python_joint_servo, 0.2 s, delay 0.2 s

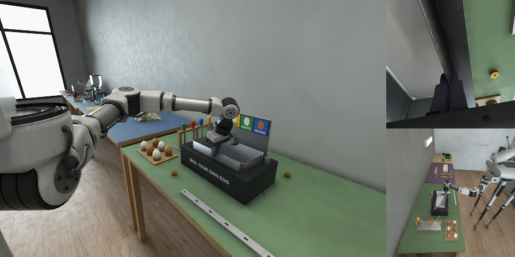R joints -49 99 96 91 95 95 51, 795 109 910, 0 30 -95, -100 2 1, 3. Torso joints 627. Base. Camera 271 -361 1275, 62 71 -33, 76 -65 -1
arm.servo_j([-0.863, 1.721, 1.680, 1.585, 1.654, 1.658, 0.886])
arm.gripper.move(0.003)
torso.move(0.627)
base.move(0.000, 0.000, 0.000)

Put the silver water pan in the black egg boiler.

arm.servo_j([-0.867, 1.719, 1.682, 1.599, 1.667, 1.646, 0.874])
arm.gripper.move(0.000)
